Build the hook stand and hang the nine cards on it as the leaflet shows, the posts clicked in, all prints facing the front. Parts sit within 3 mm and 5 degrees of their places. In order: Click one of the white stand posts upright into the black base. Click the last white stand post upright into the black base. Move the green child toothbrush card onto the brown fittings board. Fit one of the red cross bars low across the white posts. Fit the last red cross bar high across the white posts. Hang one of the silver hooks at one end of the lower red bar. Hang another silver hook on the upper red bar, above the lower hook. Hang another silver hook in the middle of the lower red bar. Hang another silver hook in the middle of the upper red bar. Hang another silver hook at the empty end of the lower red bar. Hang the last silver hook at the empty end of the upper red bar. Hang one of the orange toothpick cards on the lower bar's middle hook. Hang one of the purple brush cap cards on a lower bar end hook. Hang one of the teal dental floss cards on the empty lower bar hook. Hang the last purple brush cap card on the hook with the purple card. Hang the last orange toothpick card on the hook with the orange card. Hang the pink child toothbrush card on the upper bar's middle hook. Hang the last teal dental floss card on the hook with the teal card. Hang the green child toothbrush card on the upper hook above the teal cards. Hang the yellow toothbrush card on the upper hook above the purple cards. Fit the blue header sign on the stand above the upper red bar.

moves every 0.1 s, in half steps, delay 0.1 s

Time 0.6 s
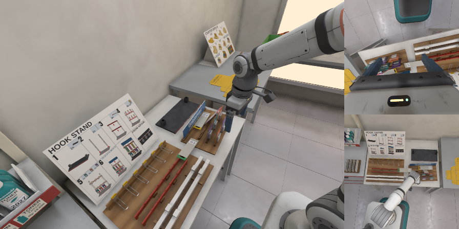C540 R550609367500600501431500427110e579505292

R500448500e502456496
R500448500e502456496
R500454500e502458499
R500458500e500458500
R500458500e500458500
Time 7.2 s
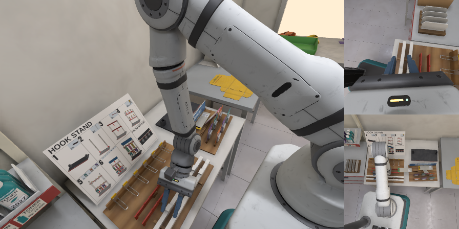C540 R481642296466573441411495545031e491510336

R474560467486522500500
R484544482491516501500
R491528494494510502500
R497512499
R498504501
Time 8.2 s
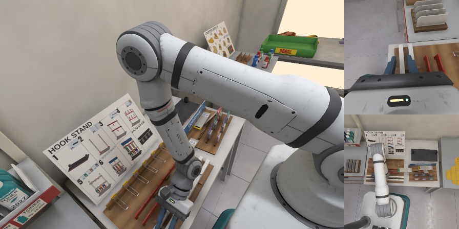C540 R476655290457567440419500558030e483526335

R502532499500500500496
R500528500
R500520500
R500514500
R500514500
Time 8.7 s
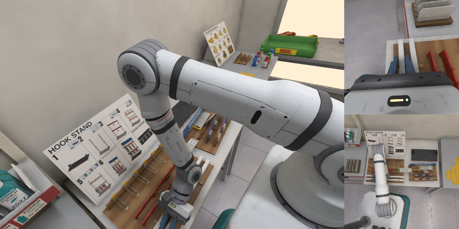C540 R476662290457567439418500558019e481534336

R500512500
R502510499
R502506499
hold
hold
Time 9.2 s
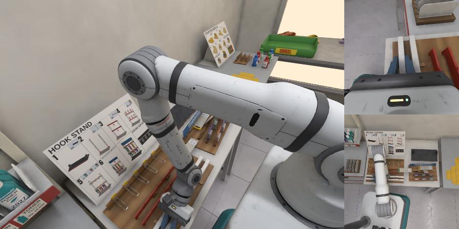C540 R476665290457567440418500558019e480537336

R500500500500500500481
hold
hold
hold
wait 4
R500488500
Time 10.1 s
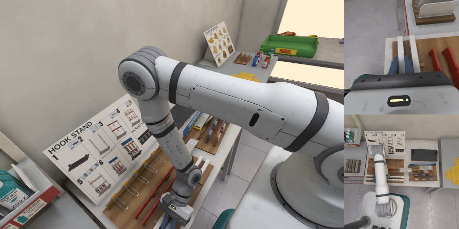C540 R476666290457567440418500558016e480537336

R500474500503500501500
R502454503507496500500
R504436509512492500500
R508432538520486501500
R513438568527482504500
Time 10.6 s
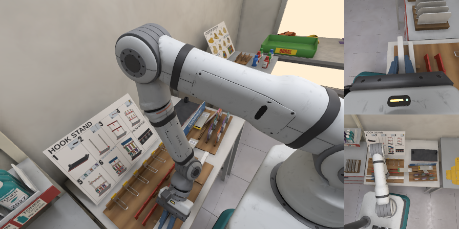C540 R477653293459572443415494553015e485520335

R517448589528480506500
R519460600528478503500
R523470605528480503500
R522474607528482503500
R520478608528482503500
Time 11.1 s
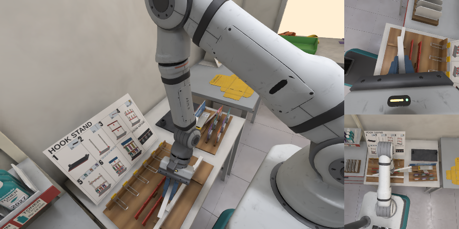C540 R482643316465582454408480535015e500504344

R520480611528482503500
R520482611528482503500
R521484613527482504500
R520486611527482504500
R520488611527482504500
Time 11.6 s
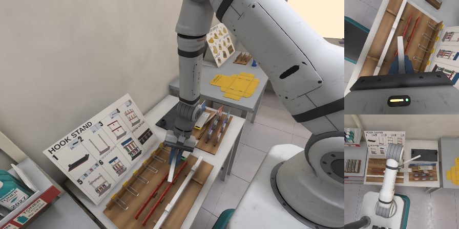C540 R487638346468590469405471512015e516495352

R520488611527482504500
R523488612527484504500
R521488610525484503500
R520488611525484503500
R520490611527484504500
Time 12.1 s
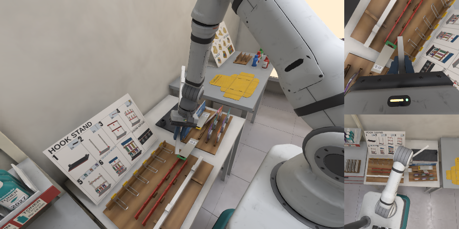C540 R493635376469594485406467489015e527493358

R520490611527484504500
R520490611527484504500
R520490611524484504500
R520488611524484504500
R520488611527484504500
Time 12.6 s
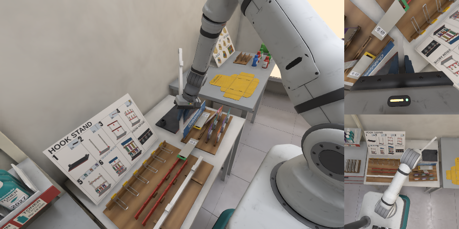C540 R498632406466594500411468468015e536495365

R519490610527484504500
R519490610525484505500
R519490610525482505500
R519490610527482504500
R519490610527484504500
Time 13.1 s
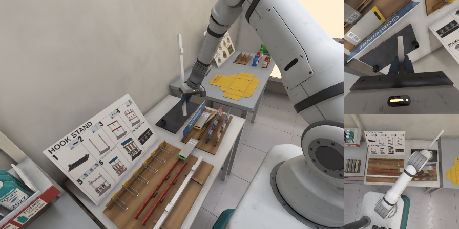C540 R504630439461590517420476445015e544504375

R517492611527484504500
R517492611526484507500
R517494611526482507500
R517494611528482506500
R515498607527482504500
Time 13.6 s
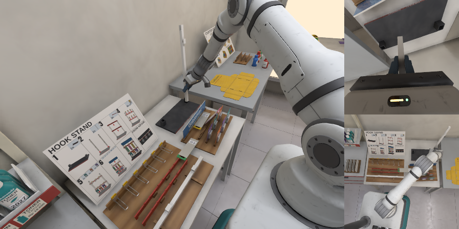C540 R508628469453583530432488428015e550518384

R513504597525484505500
R507512581522486505500
R499528550519488504500
R493542522514492503500
R493542504
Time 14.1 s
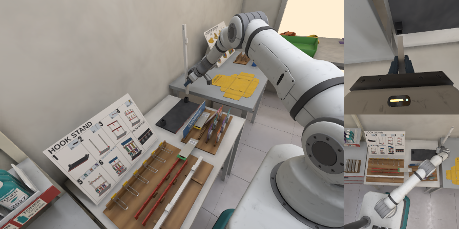C540 R509634487446575539442500419015e554536390

R497530499
R500512500501500502500
hold
hold
hold
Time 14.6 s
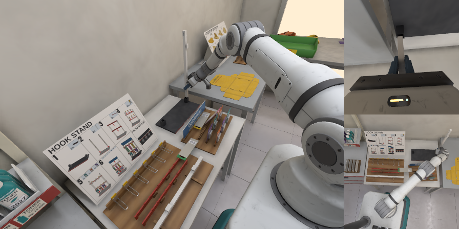C540 R509638487446574539442500419015e554540391

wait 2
R496502501
R494504502498498501500
R496508501
R498510501
R500518500
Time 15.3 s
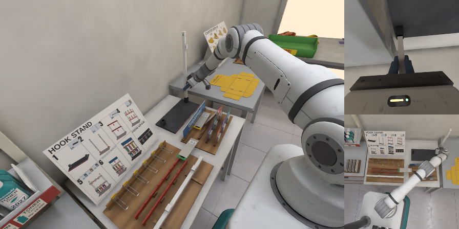C540 R508640487445574538443499418015e553542391

R500524500
R500530500
R501534497
R501530497
R499520498
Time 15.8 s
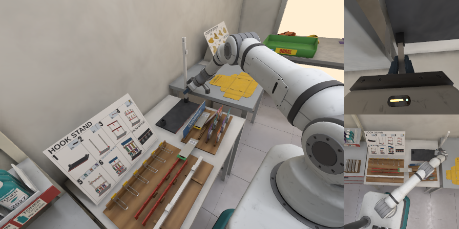C540 R508648488445574539442500418015e553548392

R499510498
hold
hold
R501512497
R501518497
R501526497
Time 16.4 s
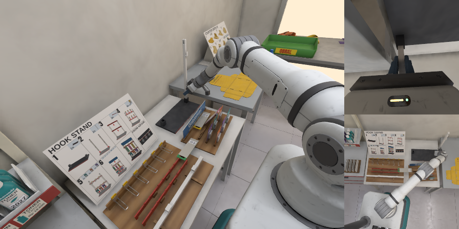C540 R508649488445574539443500418015e553551392

R499532498
R499534498
hold
R499524498
R499514498
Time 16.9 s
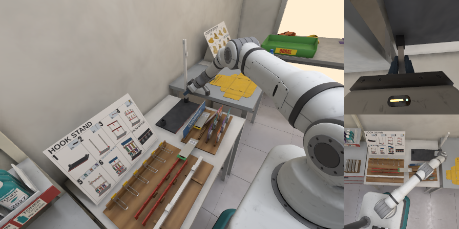C540 R508650488444573539443500418016e553552392

R499504498
R499496498
R499494498
hold
hold
R501496497500500500500
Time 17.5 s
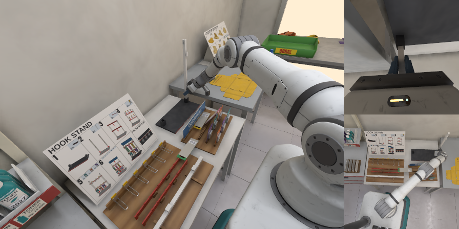C540 R508650488444574539442500418016e553550392

R502498499500500500515
hold
hold
hold
hold
hold
